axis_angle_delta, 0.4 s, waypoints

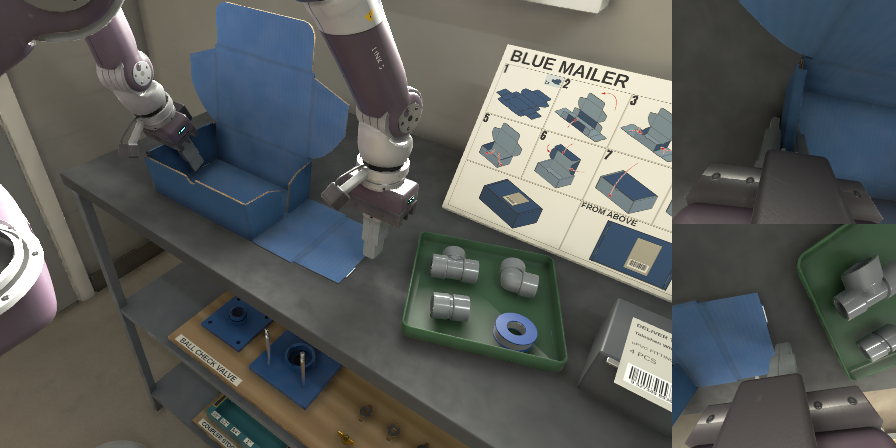R 502 -302 44, 0 -1 -100, 1 -100 1, 0. L 511 128 28, 42 1 -91, 3 -100 0, 14. Base. Camera 27 -559 505, 65 45 -62, 59 -80 4

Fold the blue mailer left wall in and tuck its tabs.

right position: 0.2 0.0 -0.1; rotation: 0.02 1.00 0.01 0.1; gripper: 0.0
left position: -0.1 -0.1 -1.8; rotation: 0.45 -0.41 -0.79 0.3; gripper: 2.4
base: 0.0 0.0 0.0
